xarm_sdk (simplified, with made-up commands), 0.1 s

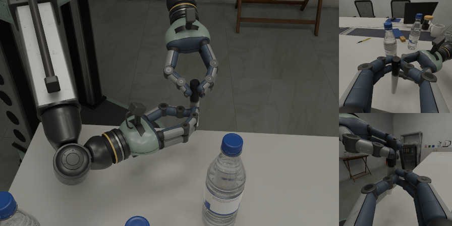R 591 -287 135, 44 90 0, 90 -44 0, 0, tips 0 -1 142, 12 7 146, -12 5 146. L 591 -273 190, 57 -70 -43, -79 -60 -7, 9, tips 0 15 145, 12 -10 146, -12 -13 146. Camera 830 -766 624, -38 63 -68, 85 52 1
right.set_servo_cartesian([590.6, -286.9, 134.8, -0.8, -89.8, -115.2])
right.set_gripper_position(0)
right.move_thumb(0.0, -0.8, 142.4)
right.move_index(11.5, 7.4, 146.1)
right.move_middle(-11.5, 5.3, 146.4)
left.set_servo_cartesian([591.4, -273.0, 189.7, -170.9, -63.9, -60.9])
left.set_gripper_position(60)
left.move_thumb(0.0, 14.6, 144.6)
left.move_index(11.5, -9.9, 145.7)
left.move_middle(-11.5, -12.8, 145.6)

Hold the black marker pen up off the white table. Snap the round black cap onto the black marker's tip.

right.set_servo_cartesian([590.2, -285.9, 111.6, 14.5, -89.8, -130.5])
right.set_gripper_position(4)
right.move_thumb(0.0, -3.7, 143.8)
right.move_index(11.5, 6.4, 145.1)
right.move_middle(-11.5, 3.8, 145.9)
left.set_servo_cartesian([591.4, -273.6, 166.2, -171.0, -64.1, -60.8])
left.set_gripper_position(1)
left.move_thumb(0.0, -7.4, 133.5)
left.move_index(11.5, 6.4, 137.4)
left.move_middle(-11.5, 8.7, 135.6)
